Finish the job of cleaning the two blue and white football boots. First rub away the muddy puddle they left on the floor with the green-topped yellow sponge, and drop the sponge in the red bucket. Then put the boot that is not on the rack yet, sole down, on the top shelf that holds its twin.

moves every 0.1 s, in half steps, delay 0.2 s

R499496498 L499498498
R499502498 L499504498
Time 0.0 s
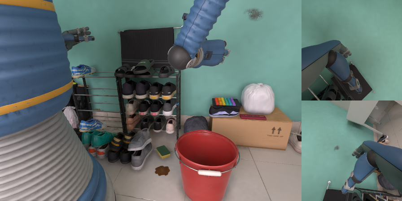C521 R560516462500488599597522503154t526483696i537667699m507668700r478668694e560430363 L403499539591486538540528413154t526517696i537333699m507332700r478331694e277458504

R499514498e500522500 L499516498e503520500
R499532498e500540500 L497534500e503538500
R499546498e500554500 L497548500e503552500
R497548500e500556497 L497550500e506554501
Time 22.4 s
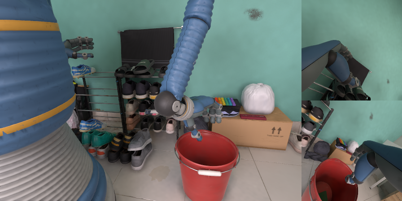C521 R552600419540590520558459570081t526521699i537628700m507628700r478629694e546464416 L406521522598506520513558420117t527496698i537354700m507353700r478355694e278463506

R451404474 L502542453526520531500t500496500i500502500m500502500
R451412474 L500544457526520531500t500488500i500506500m500503500e509472506
R460430480 L500546460526520531500t500499500i500501500m500501500
R472450486 L498550464526522531500t500504500i500498500
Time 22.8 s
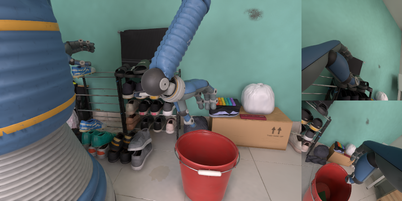C521 R543582414540590520558459570081t526521699i537628700m507628700r478629694e547453416 L407530513597522510491572431104t527488698i537360700m507358700r478357694e280458507

R487472492 L495556466526522531500
L493560470526520531500
R499496498 L491564474524520529500
L490562480526520528500
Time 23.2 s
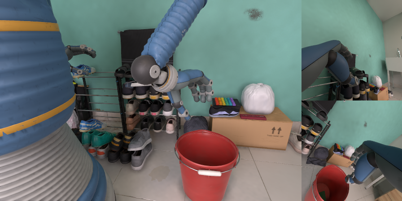C521 R540575412540589521558458570081t526521699i537628700m507628700r478629694e547451416 L406541506592540503468579447107t527491698i537358700m507358700r478357694e284453509

L488566487527520530500
L486568491526518531500
L482572493526518531500
L482572499526518531500
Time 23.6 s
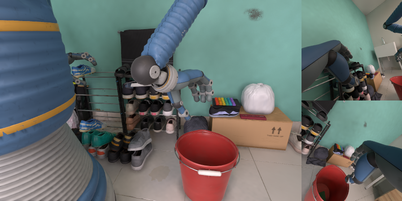C521 R540575412540589521558458570081t526521699i537628700m507628700r478629694e547452416 L404555503583555500448579467108t527492698i537358700m507358700r478357694e290450510

L478574504527518532500
L477576510527518532500
L472580513527518532500
L472580519526518531500e542498503
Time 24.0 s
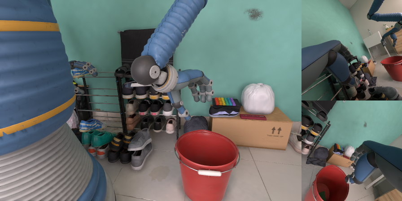C521 R540575412540589521558458570081t526521699i537628700m507628700r478629694e547451416 L399571504571571502430571488108t527492698i537358700m507358700r478357694e298447511

L469580526526518531500
L468580531526518531500
L468580537528518531500
L467580542528518531500
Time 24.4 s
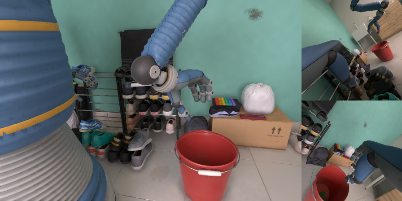C521 R540575412540589521558458570081t526521699i537628700m507628700r478629694e547451416 L393588508557582507418556509108t527492698i537358700m507358700r478357694e306448511

L463578548528518531500
L461580552528516531500
L460580557528516531500
L460580560528516531500
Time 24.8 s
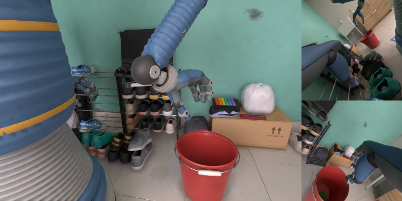C521 R540575412540589521558458570081t526521699i537628700m507628700r478629694e547451416 L386604518542589516411537528108t527492698i537358700m507358700r478357694e316450511

L461578562527516530500e542536493
L463572558526516528500e537538492
L469558546522512523500
L478540531516508518500
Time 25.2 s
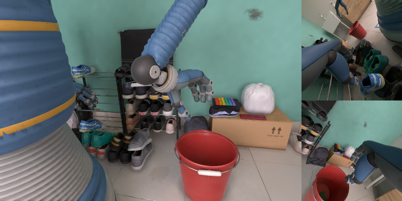C521 R540575412540589521558458570081t526521699i537628700m507628700r478629694e547451416 L378620530528592527411514543108t527492698i537358700m507358700r478357694e324457510

L488520517510502510500
hold
hold
hold
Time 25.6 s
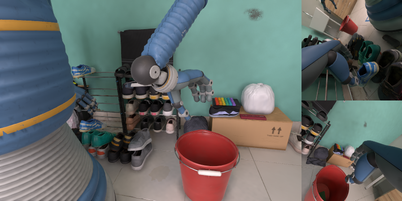C521 R540575412540589521558458570081t526521699i537628700m507628700r478629694e547452416 L374626535522592533412504547108t527492698i537358700m507358700r478357694e327460509

hold
hold
hold
L498496497
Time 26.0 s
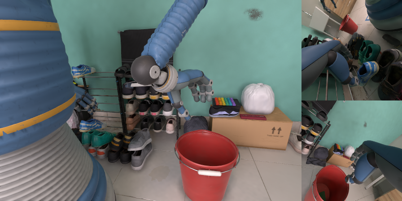C521 R540575412540589521558458570081t526521699i537628700m507628700r478629694e547452416 L374626535522592533412504547108t527492698i537358700m507358700r478357694e327459509

hold
hold
hold
L501512502
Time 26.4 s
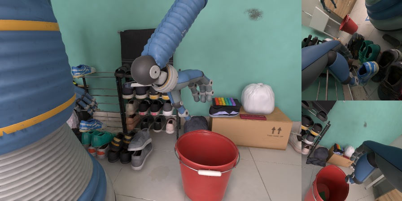C521 R540575412540589521558458570081t526521699i537628700m507628700r478629694e547451416 L374625535522592533412504547108t527492698i537358700m507358700r478357694e327459509

L504530505498500501500
L506556508497500502500
L510572513498502504500
L511578512498500504500
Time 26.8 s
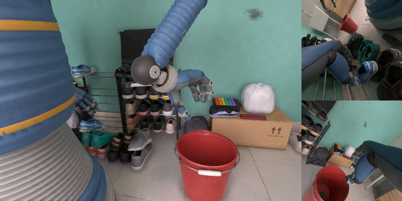C521 R540575412540589521558458570081t526521699i537628700m507628700r478629694e547451416 L375631536521592532412504547108t527492698i537358700m507358700r478357694e328465508

L510574513500500503500
L507562510
L504552509
L503542508
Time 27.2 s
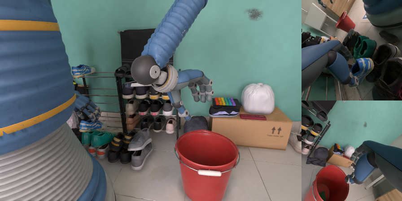C521 R540575412540589521558458570081t526521699i537628700m507628700r478629694e547451416 L377646538519594529412504548108t527492698i537358700m507358700r478357694e332482503

L503538508
L505536506
L504532505
L502520503
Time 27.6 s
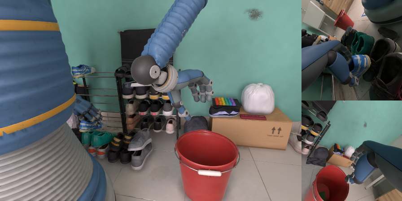C521 R540575412540589521558458570081t526521699i537628700m507628700r478629694e547451416 L377654539519594529412503548108t527492698i537358700m507358700r478357694e332493499

hold
hold
hold
hold
